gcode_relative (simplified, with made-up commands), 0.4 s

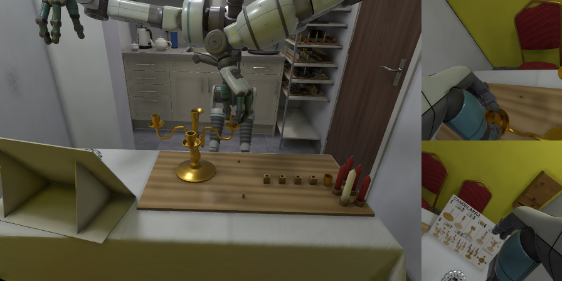R 605 -510 484, 0 0 -100, 100 0 0, 119, tips 21 -14 152, 30 130 154, 6 130 155. L 603 49 237, 1 -3 -100, -64 -77 1, 23, tips 21 -34 154, 34 -77 155, 9 -78 155. Base. Camera 1419 96 565, -88 -13 -46, -16 99 1

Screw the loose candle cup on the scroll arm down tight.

T2 G91 G1 X-0.6 Y0.2 Z-0.9 A1.0 B-0.9 C-44.5 S2.9
T2 M100 (thumb) 2.2 -27.0 -7.9
T2 M100 (index) -1.8 9.4 -3.7
T2 M100 (middle) -1.8 13.8 -4.9
